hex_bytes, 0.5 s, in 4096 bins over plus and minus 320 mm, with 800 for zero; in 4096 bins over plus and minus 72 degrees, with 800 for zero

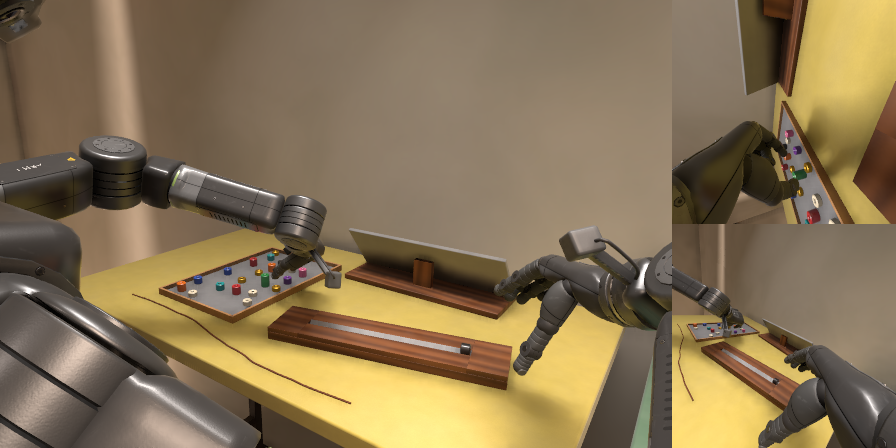R 211 273 534, -46 81 36, 12 -35 93, 96, tips 15 -12 123, 21 106 124, 4 106 125, -13 107 122, -28 104 102. L -99 349 914, -58 68 45, -60 1 -80, 22, tips 15 -21 125, 15 -72 126, 6 -44 74, -10 -40 66, -22 -39 59. Base. Camera 407, 0 27 96, 100 0 0

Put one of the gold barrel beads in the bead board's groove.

80080080080080080000080080080080080080080080080080080080080080080080E7FC88E7F77A8811C55800800800800800800800800800800800800800800800800800800
